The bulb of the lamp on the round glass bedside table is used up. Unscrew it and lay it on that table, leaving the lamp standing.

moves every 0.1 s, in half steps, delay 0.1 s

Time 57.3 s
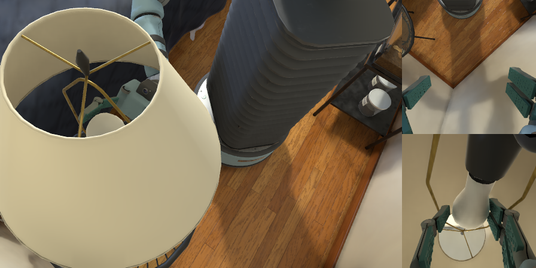C566 R483617300461439431581513442067e495637397 L650613298500600500598500520120e653566357

R503500500501528502500
hold
R498500501500500500500
hold
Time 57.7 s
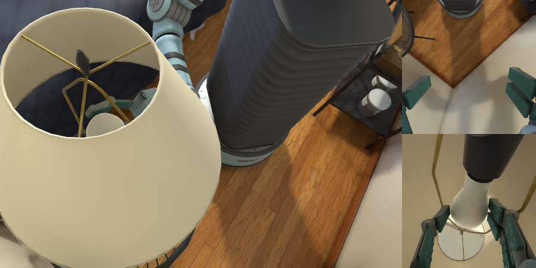C566 R484617300446439442565514425067e504646392 L650613298500600500598500520120e653566357

R500500500500500500489
hold
hold
R500498500
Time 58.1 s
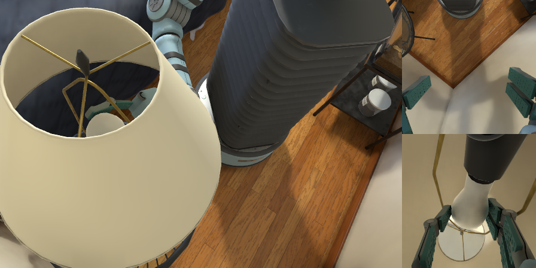C566 R484617300446439442565514425059e504646392 L650613298500600500598500520120e653566357

R500498500500498500500
R500498500500486500496
R498498501500474500500
R498498501500464500500
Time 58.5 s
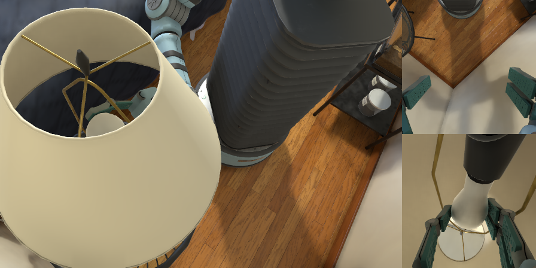C566 R484617300449440439568514428059e503644393 L650613298500600500598500520120e653566357

R497498502500458500500
R497498502500458500500
R497498502501458502500
R498498501500464503500
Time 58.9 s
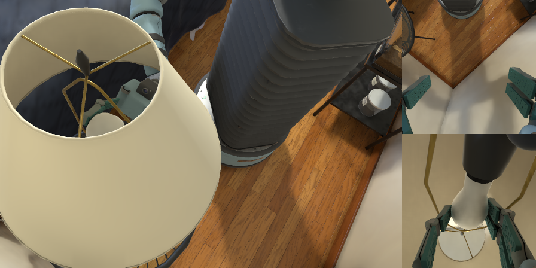C566 R483617300469440427587513453058e491632398 L650613298500600500598500520120e653566357

R498498501500472500500
R498498501500484500500
R500496500
hold
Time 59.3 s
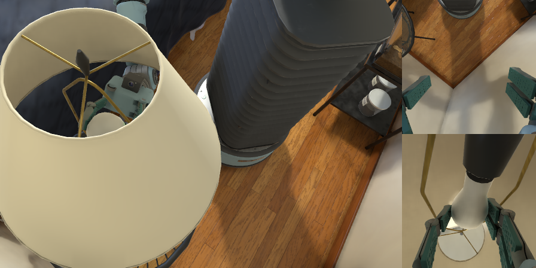C566 R483617300487440421595514473058e487623399 L650613298500600500598500520120e653566357

R498498501
hold
hold
hold
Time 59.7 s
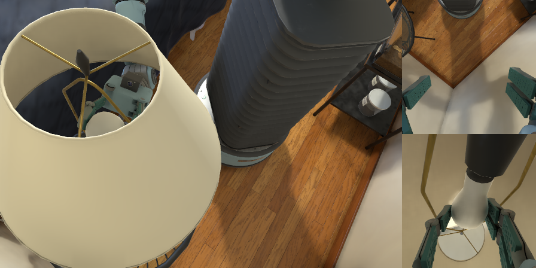C566 R482616300487439422595514473058e486623398 L650613298500600500598500520120e653566357

R501496504496500501500
R503494510491500502500
R504494515488500502500
R504494517486500501500
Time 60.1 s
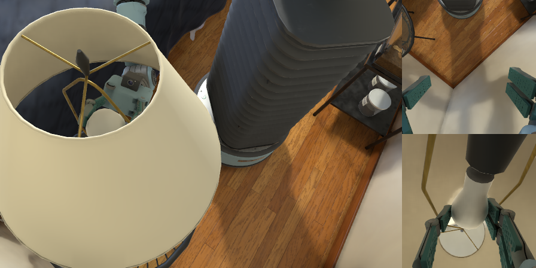C566 R483616302487436424595514472058e487624399 L650613298500600500598500520120e653566357

R504498517487500503500
R502500519487500503500
R503500520487500503500
R505500522486500501500
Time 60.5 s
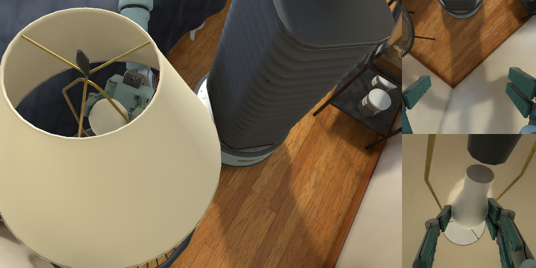C566 R483615305488429431595512471058e489629399 L650613298500600500598500520120e653566357

R505498522486500501500
R505500522485500504500
R505500522485500504500
R504502525484500502500
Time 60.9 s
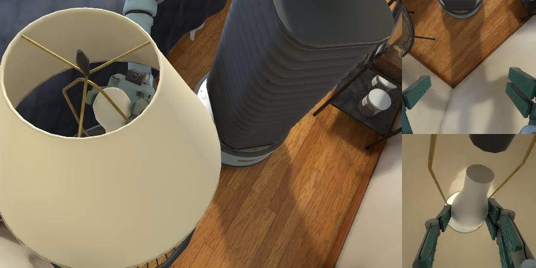C566 R484616310490422438595511470058e492633399 L650613298500600500598500520120e653566357

R506502526483500504500
R505506529483500504500
R505516532484500502500
R506528533486500501500
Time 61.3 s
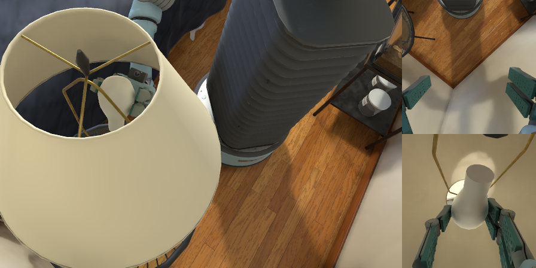C566 R485617316491415448595509469058e496638399 L650613298500600500598500520120e653566357

R507536531
R505540529
R506540526506500501500
R504542525514500499500
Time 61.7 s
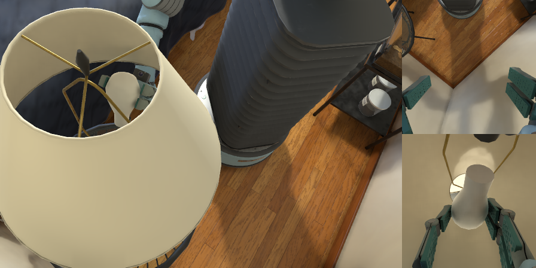C566 R487625323492413452595508468058e500643400 L650613298500600500598500520120e653566357

R502542522519500495500
R498542517521502494500
R486542508521508488500
R477544503520512484500
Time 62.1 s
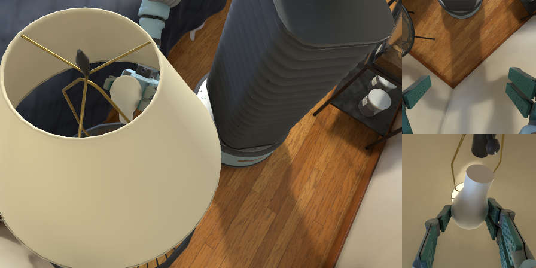C566 R486634327488421440594509468058e500643408 L650613298500600500598500520120e653566357

R474546503521514481500
R473548504522514480500
R474550506524514478500
R474550506522514480500
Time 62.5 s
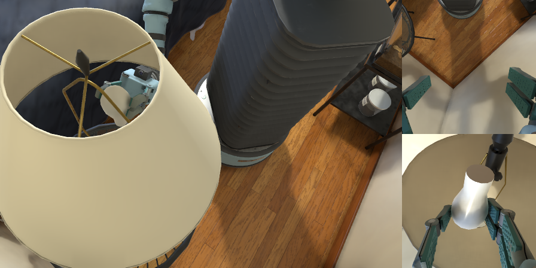C566 R480645328470434431591501460058e501644413 L650613298500600500598500520120e653566357

R475550507522514480500
R477548506522512483500
R481542505519510485500
R484532505514508486500
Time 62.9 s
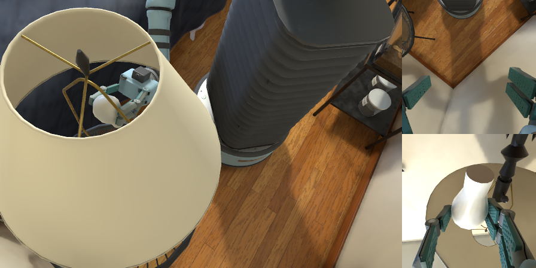C566 R475656329455451425587496451058e502644417 L650613298500600500598500520120e653566357

R491518505508506491500
hold
hold
hold
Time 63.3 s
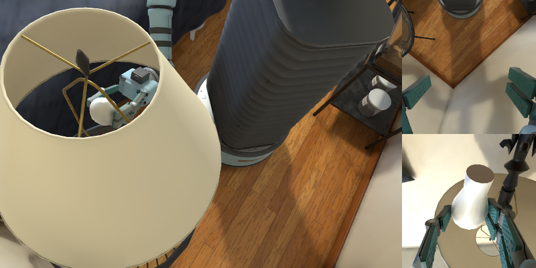C566 R473659330450457424585494447058e503644418 L650613298500600500598500520120e653566357

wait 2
R500508500e500508500 L500508500e500508500
R500524500e500524500 L500524500e500524500
R500540500e502540499 L501540502e500534503
R502548499e504548499 L501550502e500542500
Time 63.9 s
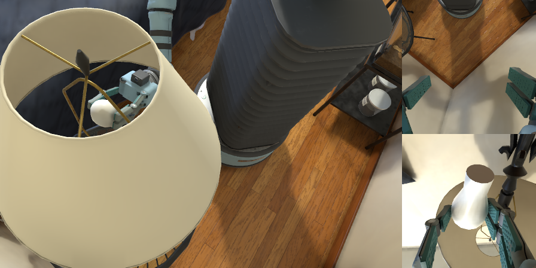C566 R473663330450457424585494447058e503646418 L650617298500600500598500520120e653568357

R502550499e504548499 L500552500e500546500
R500548500e503546500 L500548500e500548500
R500544500e498542501 L501544502e500544500
R501538502e497540502 L501538502e500542500
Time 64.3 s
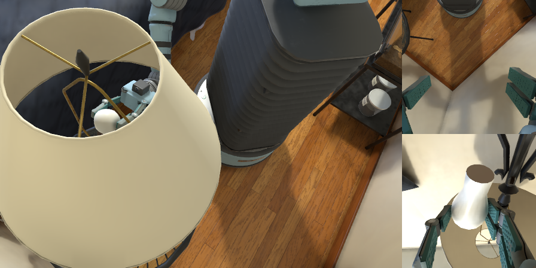C566 R474674329450457424585494447058e504657418 L650628298500600500598500520120e653578357

R501526502e490530503 L501526502e500538500
L501512502e500524500
R500500500
L500500500
